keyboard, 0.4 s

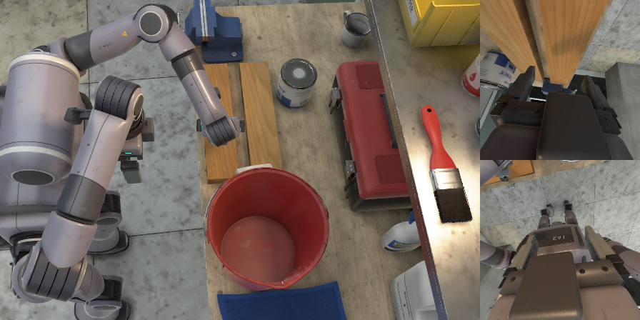R -142 966 437, 0 100 0, 10 0 -100, 94. L 35 1332 701, 2 84 54, -100 3 -1, 94. Camera 1449, 6 91 41, 100 -7 0

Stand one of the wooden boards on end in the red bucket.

L> a1 f36 w2 q3 j1
